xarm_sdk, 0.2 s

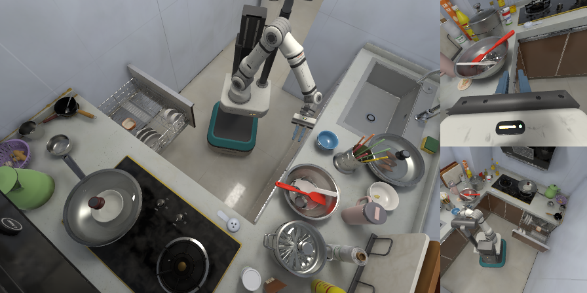R 458 327 935, 88 -20 -43, -31 -93 -20, 19. Base. Camera 979 -21 1857, -40 -4 -92, -17 98 3
arm.set_servo_cartesian([457.6, 327.2, 934.8, -154.9, -61.8, -40.6])
arm.set_gripper_position(150)
base.move(0.0, 0.0, 0.0)

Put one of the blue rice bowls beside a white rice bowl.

arm.set_servo_cartesian([415.6, 380.9, 939.7, -147.8, -58.9, -49.3])
base.move(0.2, 0.0, 0.0)
